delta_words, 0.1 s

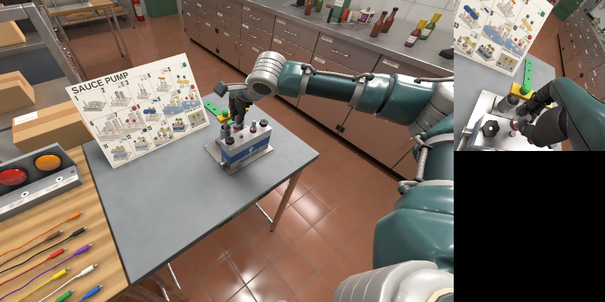R 32 424 509, -2 100 -1, -35 0 94, 4, tips 15 34 124, 24 55 126, 6 51 125, -10 42 56, -22 42 51. Base. Head -23 49. Camera 1470, 0 75 66, 100 0 0

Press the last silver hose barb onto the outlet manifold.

R right 19 down 11 away 1 tipaway 0 close 4t502510497i498491496m500498499r500500500l500500500 B500500500 E500500
